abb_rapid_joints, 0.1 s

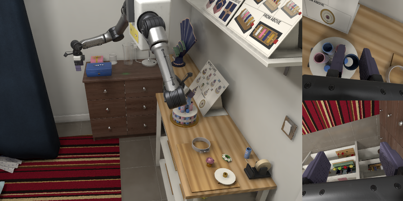R joints 9 47 -19 91 -132 86 28, 431 -447 241, 0 0 -100, -24 -97 0, 94. L joints -6 46 -111 123 28 -67 98, -238 179 235, -74 -5 -67, -7 100 1, 30. Torso joints 703. Base. Camera 435 1455 1098, -25 -80 -54, -95 30 0
T_ROB_R: MoveAbsJ [9.4,47.2,-19.2,91.3,-132.3,85.8,27.8], vmax, fine, tool0;
T_ROB_R: g_MoveTo 94.0;
T_ROB_L: MoveAbsJ [-5.5,46.1,-110.6,122.6,28.2,-67.0,98.4], vmax, fine, tool0;
T_ROB_L: g_MoveTo 29.8;
Set_torso [703.4];
Set_base [0.0,0.0,0.0];

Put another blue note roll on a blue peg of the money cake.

T_ROB_R: MoveAbsJ [9.4,47.2,-19.2,91.4,-132.2,85.8,27.8], vmax, fine, tool0;
T_ROB_L: MoveAbsJ [-5.8,45.2,-110.7,122.1,27.7,-66.1,99.9], vmax, fine, tool0;
T_ROB_L: g_MoveTo 22.7;
Set_base [0.0,0.1,0.0];
